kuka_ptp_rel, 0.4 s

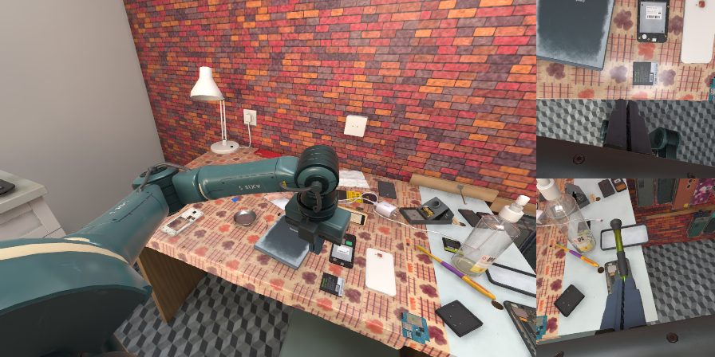R joints 79 74 -77 110 -111 53 29, 549 -330 196, 69 16 -71, 23 -97 0, 1. L joints 72 43 -66 118 -108 102 69, 435 160 152, 20 -1 -98, 0 -100 1, 2. Torso joints 315. Base. Head 35 30. Camera 103 52 517, 71 49 -51, 57 -82 0

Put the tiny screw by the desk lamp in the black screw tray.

R: PTP_REL {A1 0.01, A2 0.04, A3 0.01, A4 0.07, A5 -0.01, A6 0.01, A7 0.03}
R: GRIP(0.3)
L: PTP_REL {A1 0.01, A2 0.02, A3 0.01, A4 0.07, A5 0.01, A6 0.01, A7 0.04}
L: GRIP(3.2)
SET_base({forward 19.7, left -63.4, turn_left 3.85})
